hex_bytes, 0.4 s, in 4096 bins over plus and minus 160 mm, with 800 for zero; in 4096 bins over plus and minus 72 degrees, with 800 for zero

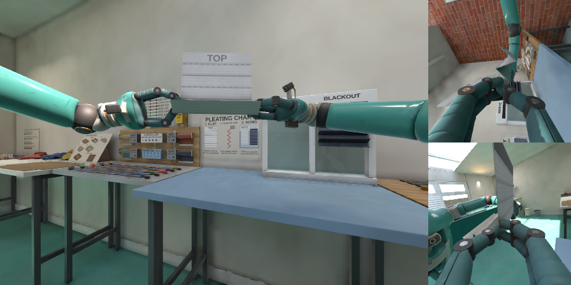R 96 -93 408, -96 -6 -29, -29 14 95, 0, tips 0 -5 145, 12 7 146, -12 7 146. L -85 -91 389, 99 -14 -6, 15 98 16, 0, tips 0 3 143, 12 -1 145, -12 -3 145. Base. Head 0 0. Camera 983, 0 0 100, 100 0 0

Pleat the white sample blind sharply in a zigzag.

7FE8288C17FF7EE7C7FFF800800800800800800800800800800800800800800800FF880078E7A480085E7CA8008617C2800800800800800
